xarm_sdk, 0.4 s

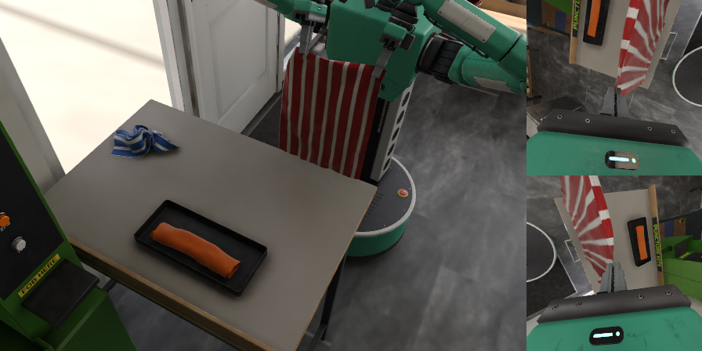R 468 -56 1233, 49 18 -86, 87 2 50, 2. L 446 153 1235, 51 -6 -86, -85 -17 -50, 2. Base. Camera 1408 500 1941, -54 -39 -75, -59 81 0
right.set_servo_cartesian([467.8, -55.7, 1233.1, 149.9, -8.1, 96.2])
right.set_gripper_position(17)
left.set_servo_cartesian([446.4, 152.9, 1235.0, -150.0, -7.9, -83.6])
left.set_gripper_position(15)
base.move(0.0, 0.0, 0.0)

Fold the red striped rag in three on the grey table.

right.set_servo_cartesian([467.7, -56.0, 1233.2, 149.9, -8.0, 96.2])
right.set_gripper_position(0)
left.set_servo_cartesian([445.9, 152.0, 1236.3, -150.0, -7.9, -83.6])
left.set_gripper_position(1)
